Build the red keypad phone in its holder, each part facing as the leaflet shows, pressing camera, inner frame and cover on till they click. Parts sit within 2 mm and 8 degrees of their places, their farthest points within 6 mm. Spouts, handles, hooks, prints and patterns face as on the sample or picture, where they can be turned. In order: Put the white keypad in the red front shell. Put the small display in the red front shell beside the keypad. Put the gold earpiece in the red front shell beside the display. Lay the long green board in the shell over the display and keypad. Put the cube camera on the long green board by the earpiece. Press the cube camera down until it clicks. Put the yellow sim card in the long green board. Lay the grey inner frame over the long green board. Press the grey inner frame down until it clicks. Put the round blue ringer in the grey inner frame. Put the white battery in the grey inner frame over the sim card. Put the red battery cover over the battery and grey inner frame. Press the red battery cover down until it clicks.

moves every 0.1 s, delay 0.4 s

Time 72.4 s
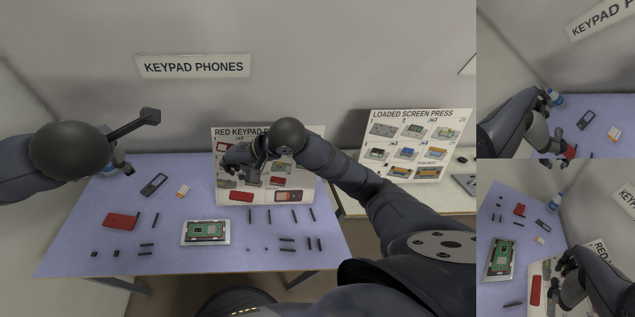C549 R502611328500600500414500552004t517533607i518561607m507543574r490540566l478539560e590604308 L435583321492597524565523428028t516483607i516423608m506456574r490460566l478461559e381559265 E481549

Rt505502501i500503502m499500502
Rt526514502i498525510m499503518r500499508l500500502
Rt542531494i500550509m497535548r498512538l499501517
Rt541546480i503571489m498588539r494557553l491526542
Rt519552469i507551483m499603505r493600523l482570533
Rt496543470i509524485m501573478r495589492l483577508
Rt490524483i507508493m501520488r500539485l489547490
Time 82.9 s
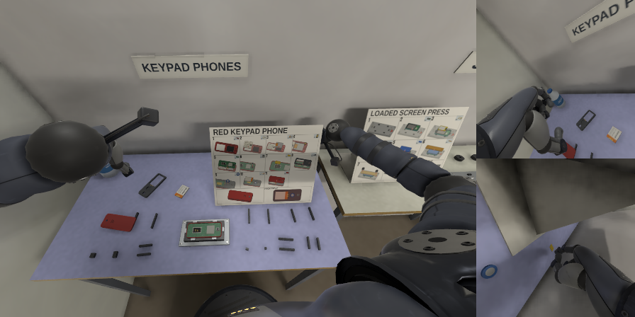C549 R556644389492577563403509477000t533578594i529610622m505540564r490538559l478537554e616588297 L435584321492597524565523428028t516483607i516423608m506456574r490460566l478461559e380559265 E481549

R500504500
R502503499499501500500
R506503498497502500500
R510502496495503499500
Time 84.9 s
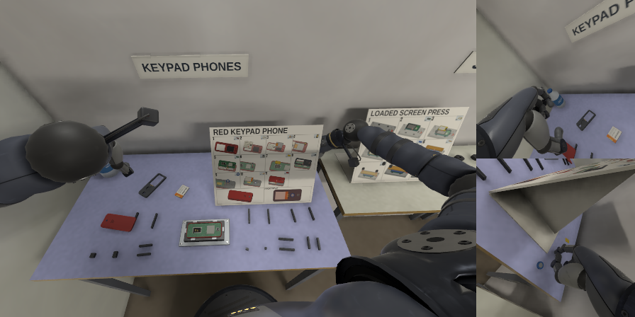C549 R577649378509594532400509501000t533578594i530608622m505540564r490538559l478537554e621581294 L435584321492597524565523428028t516483607i516423608m506456574r490460566l478461559e380559265 E481549

R476499500488503506500
R480500499489503505500e488506513
R486500499492503503500
R492499499496502502500
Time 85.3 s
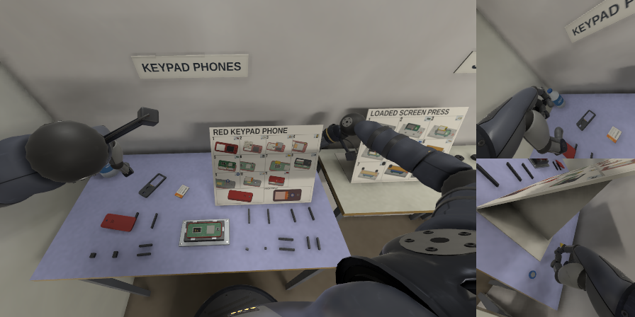C549 R571646378506597523400505503000t533578594i529610622m505540564r490538559l478537554e619582296 L435584321492597524565523428028t516483607i516423608m506456574r490460566l478461559e380559265 E481549

R496500499
hold
hold
hold
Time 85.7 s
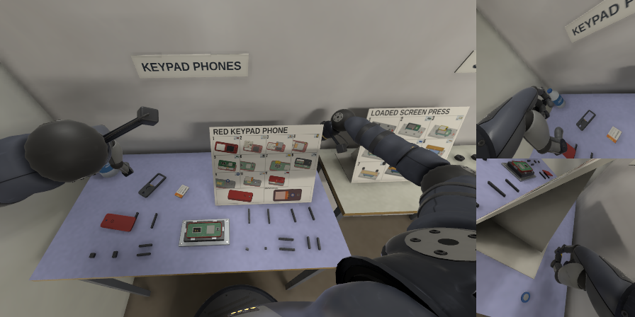C549 R563645377500600509400500507000t533578594i529610622m505540564r490538559l478537554e614584302 L435583321492597524565523428028t516483607i516423608m506456574r490460566l478461559e380559265 E481549

hold
R500500501502499500500
R499500503506498501500
R497501506513497501500
R496501509518497501500
R496501510521496501500
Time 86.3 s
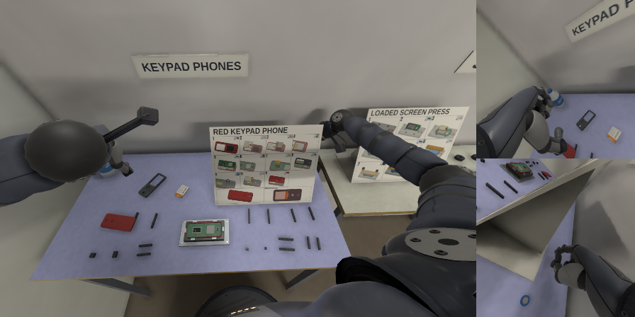C549 R562645377499600509400499507000t533578594i529610622m505540564r490538559l478537554e614585302 L435583321492597524565523428028t516483607i516423608m506456574r490460566l478461559e380559265 E481549

R496501510522495501500
R496502509520496501500
R497501508516497501500
R498501505511498500500
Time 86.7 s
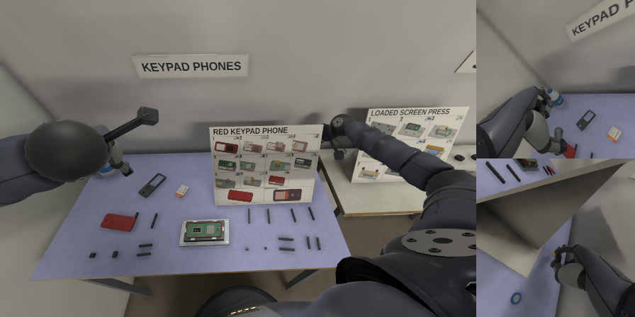C549 R561646381497596529400497502000t533578594i529610622m505540564r490538559l478537554e616585299 L435583321492597524565523428028t516483607i516423608m506456574r490460566l478461559e380559265 E481549

R498501503506499500500
R499500501503500500500
hold
R500500500
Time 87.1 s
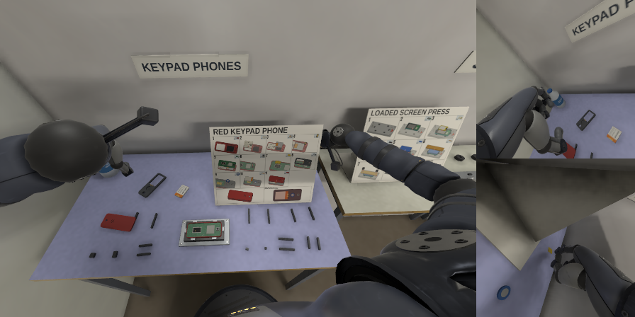C549 R559646385494584553400496495000t533578594i529610622m505540564r490538559l478537554e618587294 L435583321492597524565523428028t516483607i516423608m506456574r490460566l478461559e380559265 E481549

hold
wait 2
R497503500
R494506500
R492508501
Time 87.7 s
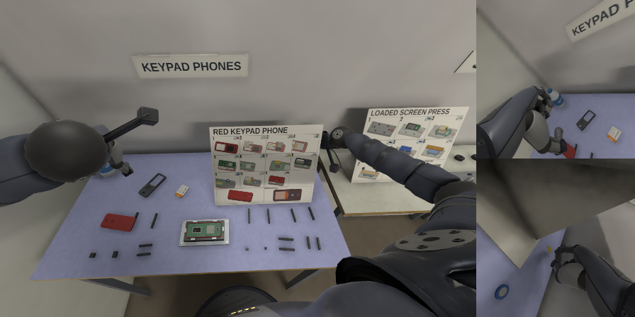C549 R559646386494582557400496495000t533578594i529610622m505540564r490538559l478537554e618588294 L435583321492597524565523428028t516483607i516423608m506456574r490460566l478461559e380559265 E481549

R492508501
R495508501
R498507500
R500504500
R500502499
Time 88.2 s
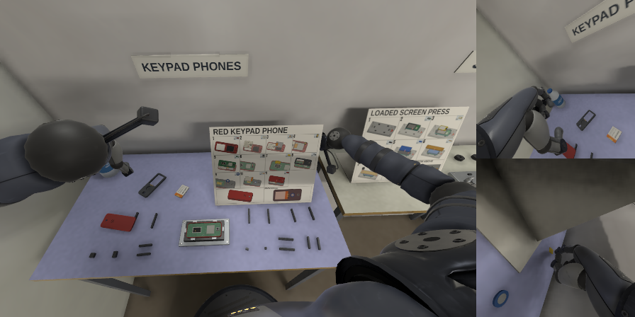C549 R557648386494582557400496495000t533578594i529610622m505540564r490538559l478537554e617589294 L435583321492597524565523428028t516483607i516423608m506456574r490460566l478461559e380559265 E481549

R500502499
R500502500i501500500
hold
hold
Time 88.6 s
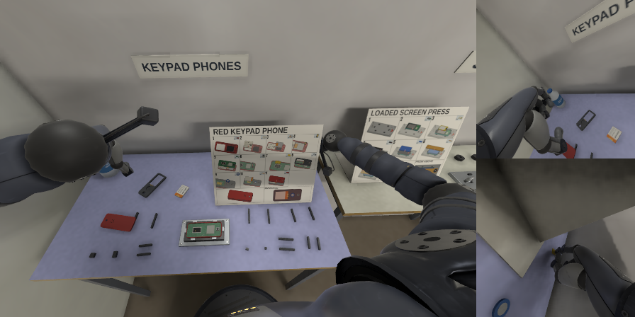C549 R555651387494582557400496495000t533578594i529611621m505540564r490538559l478537554e616591295 L435583321492597524565523428028t516483607i516423608m506456574r490460566l478461559e380559265 E481549

R504502498499500500500
R508502496498501500500i501500499
R511502494497503500500i501498500
R513501493496504501500i502497500
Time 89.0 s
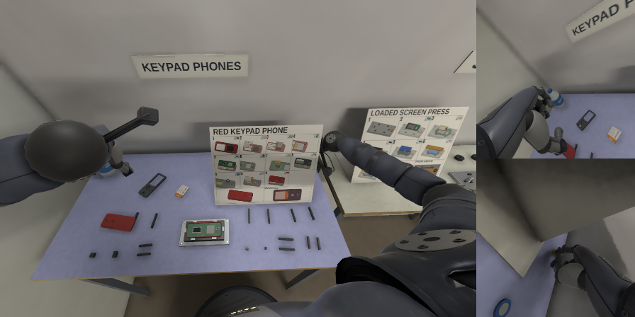C549 R555651387494582557400496495000t533578594i528611621m505540564r490538559l478537554e615592295 L435583321492597524565523428028t516483607i516423608m506456574r490460566l478461559e380559265 E481549

R515501493496504501500i502497501
R516502492496503501500i502497501
R516502491496504501500i501497501
R516502491496504500500
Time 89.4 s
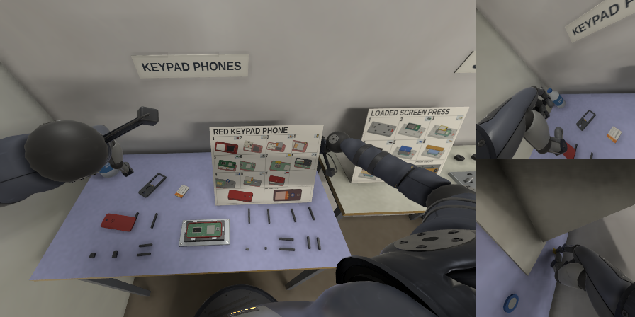C549 R558651385494584555400495497000t533578594i528612620m505540564r490538559l478537554e617590293 L435583321492597524565523428028t516483607i516423608m506456574r490460566l478461559e381559265 E481549

R516502492496504500500
R516502492495504501500i501496502
R515502492496504501500e507488496
R514502493497504500500
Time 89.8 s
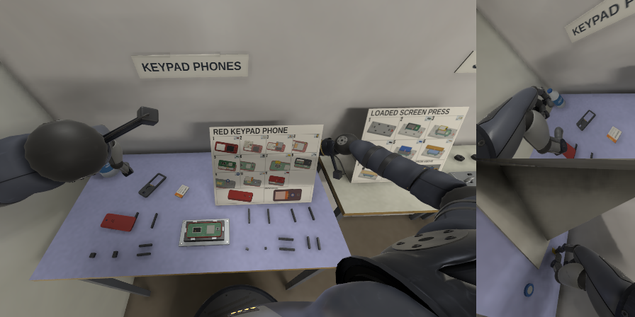C549 R565652381495587550400492503000t533578594i529611620m505540564r490538559l478537554e621587290 L435583321492597524565523428028t516483607i516423608m506456574r490460566l478461559e380559265 E481549

R512501494497503500500
R509501495497502500500i501496502
R505502497i500496502
R502502499
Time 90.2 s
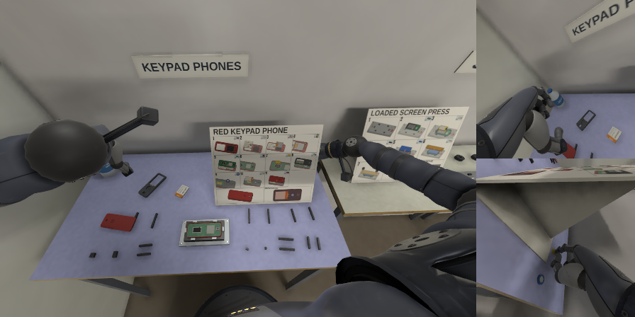C549 R571652377496589544401491510000t533578594i529611621m505540564r490538559l478537554e624583288 L435583321492597524565523428028t516483607i516423608m506456574r490460566l478461559e380559265 E481549

hold
Ri501497501
hold
R501501500
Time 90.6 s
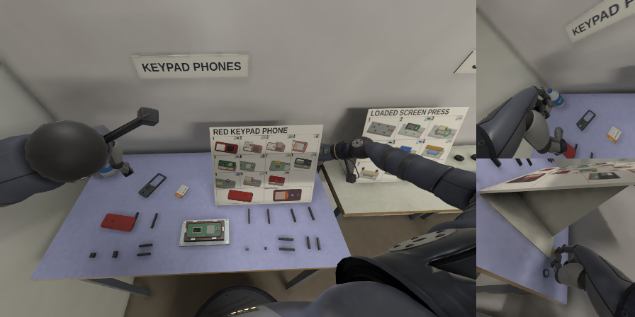C549 R575652375497591542401490513000t533578594i529610622m505540564r490538559l478537554e625581286 L435583321492597524565523428028t516483607i516423608m506456574r490460566l478461559e380559265 E481549

R501498500i501498500
R500494500499500499500
R495490501497499499500i501498500
R490487503493498498500i500501500
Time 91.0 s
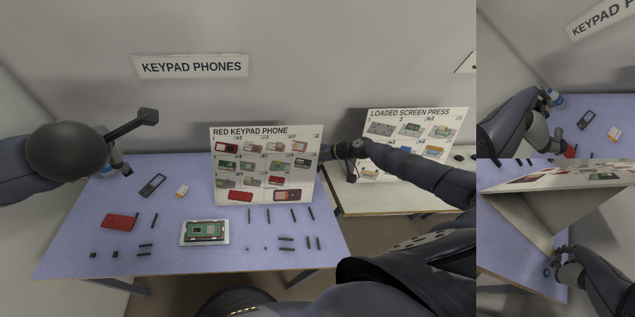C549 R575652375497591541401490513000t533578594i529610622m505540564r490538559l478537554e625581287 L435583321492597524565523428028t516483607i516423608m506456574r490460566l478461559e380559265 E481549

R483488504488497498500i499502500
R479491505484496498500
R479494505483496498500
R481495504485497498500
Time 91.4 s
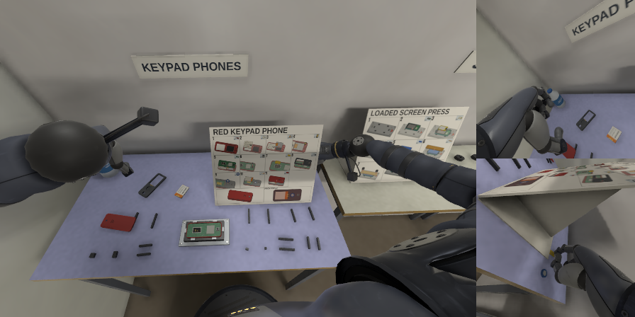C549 R574650375497592539401491513000t533578594i530607622m505540564r490538559l478537554e625579287 L435583321492597524565523428028t516483607i516423608m506456574r490460566l478461559e380559265 E481549

R486496503490498499500
R492497501494498499500
R497499500
R499500500499500500500
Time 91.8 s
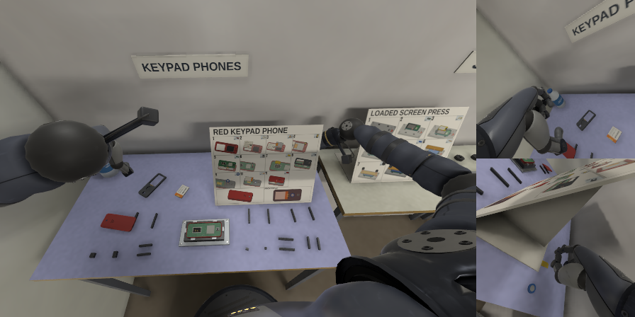C549 R566646376498598519400496509000t533578594i529609622m505540564r490538559l478537554e618584296 L435583321492597524565523428028t516483607i516423608m506456574r490460566l478461559e380559265 E481549

hold
hold
R500500500t500498502i499500500
Rt499485515i496500500m500500501r500500501
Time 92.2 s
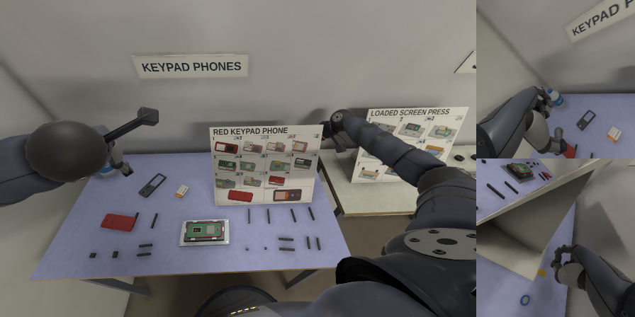C549 R562645377499600508400499506000t533578594i529609622m505540564r490538559l478537554e613586302 L435583321492597524565523428028t516483607i516423608m506456574r490460566l478461559e380559265 E481549

Rt493453531i491498502m501501505r500500502l501500501
Rt488427528i490497502m501502507r500500503l501501503
Rt487435514i492496502m501501506r500502506
Rt488453498i495497501m500502505l500502504
Rt493477495r500501503l500501503
